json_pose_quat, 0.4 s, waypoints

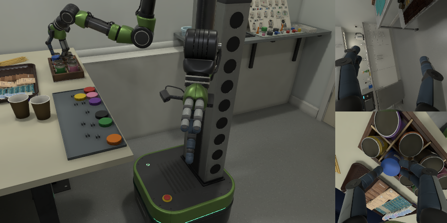R 513 -466 840, 14 -14 -98, -71 67 -20, 36, tips 0 -27 145, 12 26 147, -12 27 146. L 323 599 952, 48 75 -45, -25 -38 -89, 126, tips 0 75 145, 12 -74 147, -12 -74 147. Base. Camera 573 1020 1306, -36 -79 -50, -91 41 3
{"right": {"position": [0.513, -0.466, 0.840], "rotation": [0.037, -0.394, 0.913, -0.095], "gripper": 0.036, "thumb": [0.000, -0.027, 0.145], "index": [0.012, 0.026, 0.147], "middle": [-0.012, 0.027, 0.146]}, "left": {"position": [0.323, 0.599, 0.952], "rotation": [0.501, -0.818, 0.241, -0.147], "gripper": 0.126, "thumb": [0.000, 0.075, 0.145], "index": [0.012, -0.074, 0.147], "middle": [-0.012, -0.074, 0.147]}, "base": [0.000, 0.000, 0.000]}

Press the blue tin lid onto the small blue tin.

{"right": {"position": [0.517, -0.468, 0.846], "rotation": [0.003, -0.397, 0.918, -0.014], "index": [0.012, 0.026, 0.146]}}
